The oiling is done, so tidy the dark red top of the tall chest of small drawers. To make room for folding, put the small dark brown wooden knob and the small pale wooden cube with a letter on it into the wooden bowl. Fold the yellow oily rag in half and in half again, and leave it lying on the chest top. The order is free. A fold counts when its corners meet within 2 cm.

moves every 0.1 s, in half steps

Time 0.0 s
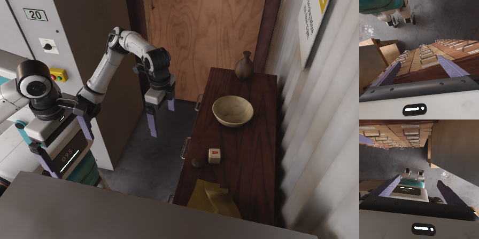C548 R426657359500600500460500408128e366626332 L482689419500600500540500592128e443642480

L500500500500500500460
L502500498500494498460
L504500496500486498460e508508503
L505498492498474496500e517514507
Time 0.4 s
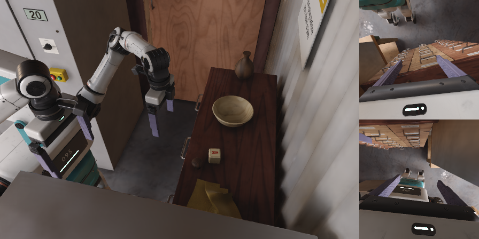C548 R426657359500600500460500408128e366626332 L482689418501600500536500593120e444642480

L507498489495460492460e513512507
L509500485493448491466e506510505
L511498483491440491500e502504502
L512496481489438491500e502504502
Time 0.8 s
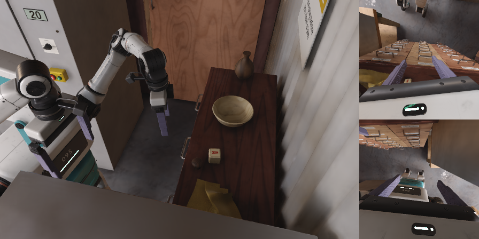C548 R426657359500600500460500408128e366626332 L484688415509600496493504600084e446644481

L514498481487436491500e500500502
L512498481487436491500e498498502
L512498481485436491500e500500502
L512498481483436491500e500502502
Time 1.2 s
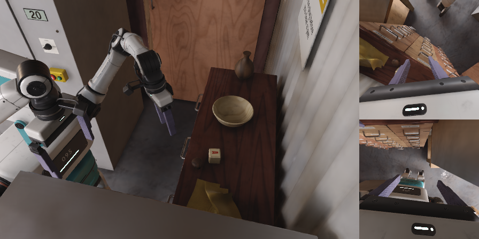C548 R426657359500600500460500408128e366626332 L487688411518598492449516584064e446644481

L513498483481436494500e504506502
L513496483481438494500
L513496483479438494500e502502500
L512496481479438494500e504502502
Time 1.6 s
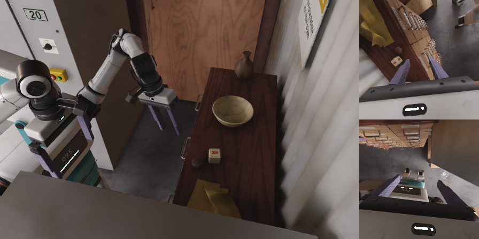C548 R426657359500600500460500408128e366626332 L490687407526596490421528554064e446645481

L512498481477438494500
L512498481475440494500e502502500
L511496483474440496500e502504502
L513496483472440496500e506504499
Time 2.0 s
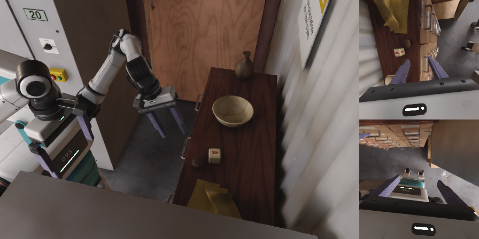C548 R426657359500600500460500408128e366626332 L493686403536592486407537501064e447645481

L512496481472440496500e504502500
L512496481470442497500
L512496481468442497500e502500498
L511496483468442497500e506504497
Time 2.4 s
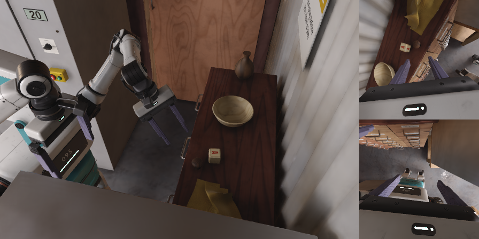C548 R426657359500600500460500408128e366626332 L495686399545588484418534453064e447645480

L513496483466444499500e500498496
L512496481464444499500
L510496481464444497500
L511496483466450497500e506502496
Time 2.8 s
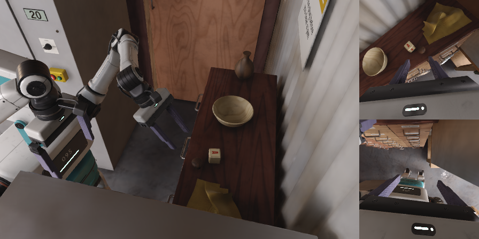C548 R426657359500600500460500408128e366626332 L497685395553583482442519421064e446644479

L511496485466454499500e510508497
L509498489472464500500
L505498492482476500500
L502498496490486499500
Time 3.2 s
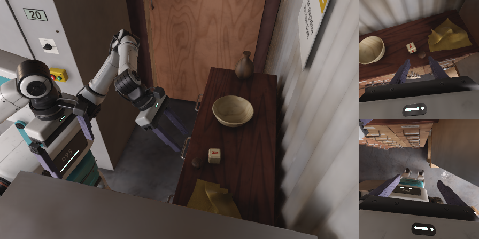C548 R426657359500600500460500408128e366626332 L499684392558579481467501406064e447644478

hold
L502500500
hold
L500500500
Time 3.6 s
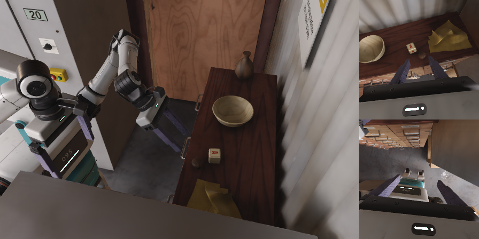C548 R426657359500600500460500408128e366626332 L499684392559579481468500405064e447644478

L504502500500498502500
L514506501500496502500
L530512501500492504500
L548518502503486508500
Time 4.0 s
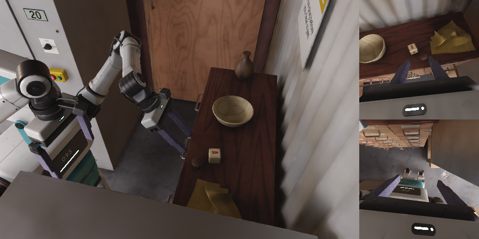C548 R426657359500600500460500408128e366626332 L504686393557580484473500404064e448644477

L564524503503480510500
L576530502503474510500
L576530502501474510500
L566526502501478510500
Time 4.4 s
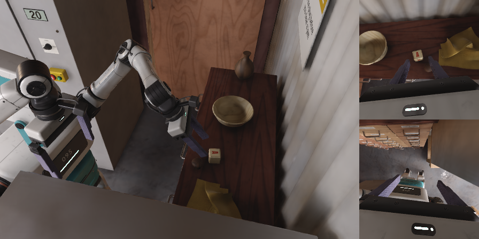C548 R426657359500600500460500408128e366626332 L520692393552585495491500400064e454647465

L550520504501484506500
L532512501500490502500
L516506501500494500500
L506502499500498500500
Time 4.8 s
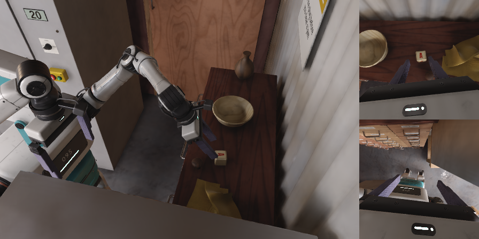C548 R426657359500600500460500408128e366626332 L526695393550587499498500400064e457649459

hold
hold
hold
L512498495
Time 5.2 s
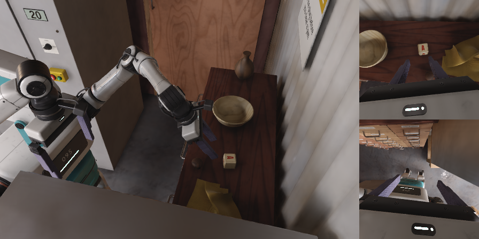C548 R426657359500600500460500408128e366626332 L526694393550587499497500400064e458649459

L525500490
L543502482500502500500
L556504477
L550514480500502500500
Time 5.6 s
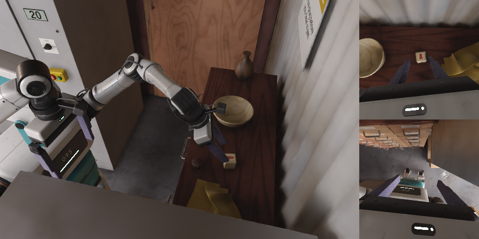C548 R426657359500600500460500408128e366626332 L536695389549587499497500400064e460652451

L537524485e508514473
L521532492
L508538499
L504538502
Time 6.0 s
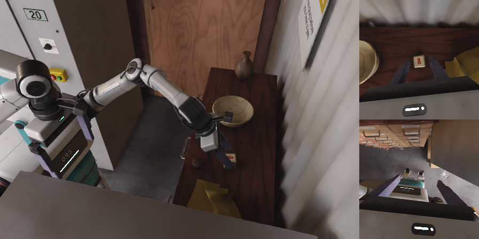C548 R426657359500600500460500408128e366626332 L540701387550587498496500400064e462655448

L504530500
L502516500
hold
hold
L500498500500502500460
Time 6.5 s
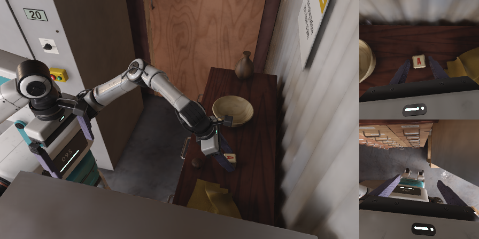C548 R426657359500600500460500408128e366626332 L540706387550587498496500400064e463656449

L500500500500502500460
L500500500500500500460
hold
L498500500500500500460
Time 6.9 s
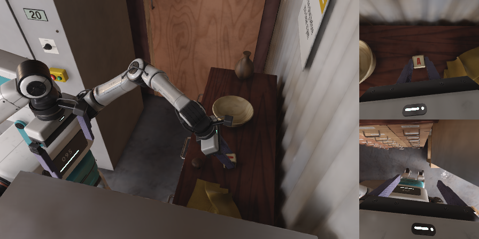C548 R426657359500600500460500408128e366626332 L540706387550587498496500400039e463656449

L498500500500500500490
L500500500500500500490
L500500500500500500490
L500498498
L500488498
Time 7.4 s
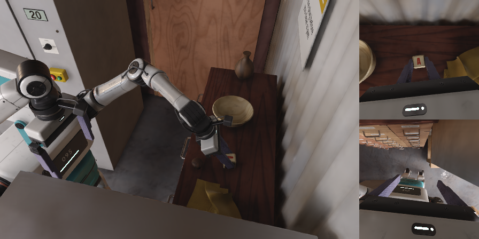C548 R426657359500600500460500408128e366626332 L540705387550587498496500400039e463656449

L500474500
L500448502
L501428508500502500500
L507430534500508500500
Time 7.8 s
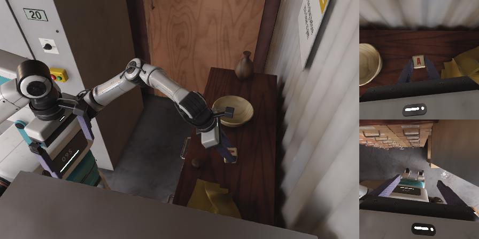C548 R426657359500600500460500408128e366626332 L540695388550587498495500400039e462654447

L513444561500516500500
L519468585500522500500
L520490595500526500500
L518500597500528500500
